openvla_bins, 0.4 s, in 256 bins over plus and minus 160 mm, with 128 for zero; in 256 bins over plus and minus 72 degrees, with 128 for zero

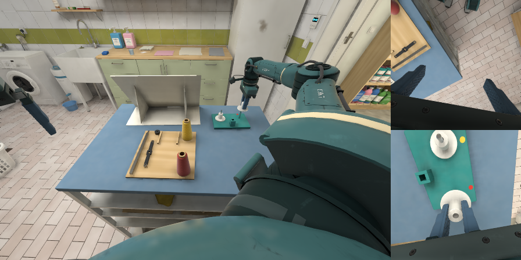R 260 -132 756, 0 74 67, -3 -67 74, 22. L -348 24 262, 0 74 67, -72 46 -52, 110. Base. Head -44 42. Camera 510, 0 -74 -67

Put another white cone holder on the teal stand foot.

125 135 134 128 128 128 0 128 128 128 128 128 128 255 128 128 128 128 128
